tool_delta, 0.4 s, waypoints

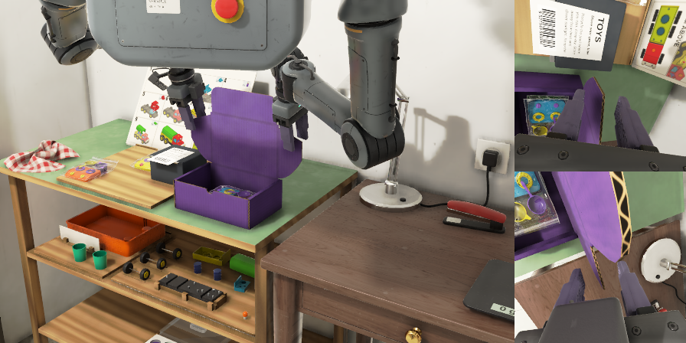R 93 522 1521, 12 96 27, 62 -28 73, 46. L -168 525 1691, 21 96 20, 53 -28 80, 41. Base. Camera 718, 0 37 93, 100 0 0

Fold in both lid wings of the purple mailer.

R497492523533498488490 L502494521532501498490 B500500500
